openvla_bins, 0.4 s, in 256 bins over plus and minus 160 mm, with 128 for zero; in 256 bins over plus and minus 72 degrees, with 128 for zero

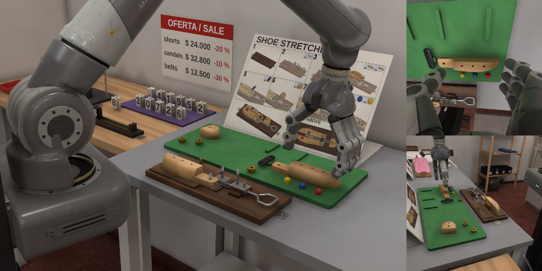R 256 40 1097, -12 91 40, 72 36 -60, 119, tips 0 -73 176, 30 70 178, 0 70 178, -30 71 178. Camera 547, 1 -92 -39

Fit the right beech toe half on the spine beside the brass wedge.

128 130 129 128 128 128 201 128 128 128 128 128 128 128 128 128 128 128 128
